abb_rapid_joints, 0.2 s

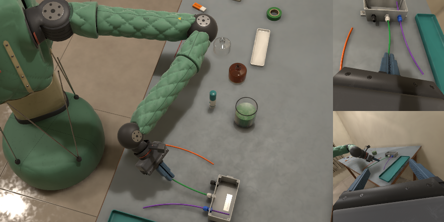R joints 49 12 -21 86 -78 74 -49, 885 27 969, -2 100 -7, 100 2 -1, 110. L joints 77 69 -81 125 -141 89 89, 738 430 826, 58 39 -72, 56 -83 0, 3. Torso joints 482. Camera 1348 279 2334, -49 13 -86, 36 93 -6
T_ROB_R: MoveAbsJ [49.5,11.9,-20.9,85.6,-78.1,74.1,-48.6], vmax, fine, tool0;
T_ROB_R: g_MoveTo 110.0;
T_ROB_L: MoveAbsJ [76.6,69.0,-80.7,124.6,-140.6,89.3,89.2], vmax, fine, tool0;
T_ROB_L: g_MoveTo 3.3;
Set_torso [482.2];

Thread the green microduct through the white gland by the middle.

T_ROB_L: MoveAbsJ [76.4,70.1,-81.5,124.4,-141.5,86.2,87.8], vmax, fine, tool0;
T_ROB_L: g_MoveTo 0.0;
